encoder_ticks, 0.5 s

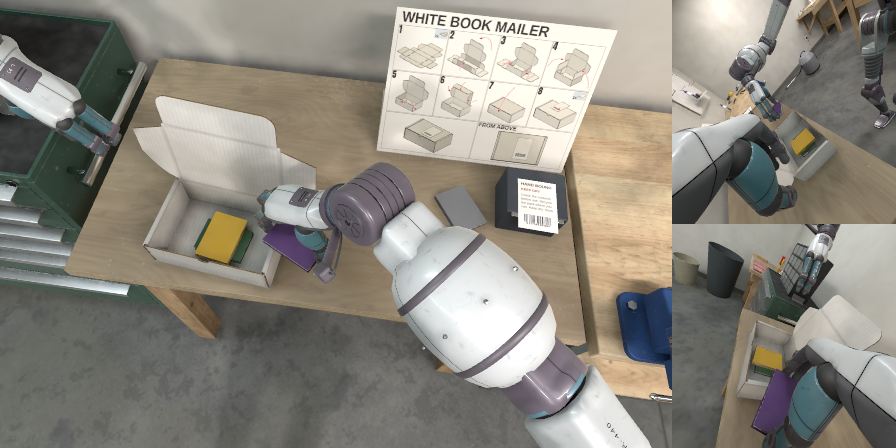R joints 61 50 -58 110 75 -60 -13, 624 -116 1003, 2 3 -100, 46 89 3, 94, tips 21 0 153, 30 113 155, 6 114 154. L joints 92 53 -82 87 118 -72 -79, 703 243 1108, 17 -4 -98, 25 97 1, 37, tips 22 -29 153, 30 -87 155, 5 -87 155. Torso joints 555. Base. Camera 302 -221 1698, 46 5 -89, 15 -99 2
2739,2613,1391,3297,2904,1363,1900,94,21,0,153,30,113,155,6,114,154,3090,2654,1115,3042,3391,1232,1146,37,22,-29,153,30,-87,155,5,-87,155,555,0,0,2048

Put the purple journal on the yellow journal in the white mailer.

2796,2446,1339,3185,2935,1323,1792,79,23,35,152,30,92,155,6,105,154,3090,2655,1115,3043,3391,1232,1146,37,22,-29,153,30,-87,155,6,-87,155,555,0,0,2048
